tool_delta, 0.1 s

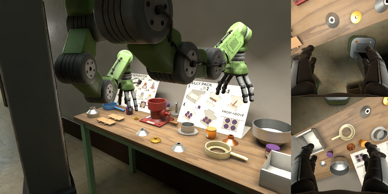R 373 253 871, 0 100 0, -45 0 89, 126, tips 18 -74 147, 18 74 147, -18 74 147, -18 -74 147. L -109 356 1085, 0 100 0, 45 0 -89, 126, tips 18 74 147, 18 -74 147, -18 -74 147, -18 74 147. Base. Camera 1344, -1 27 96, 100 3 0

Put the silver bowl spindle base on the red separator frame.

R499500501500500500500 L502500501500500500500 B521498514
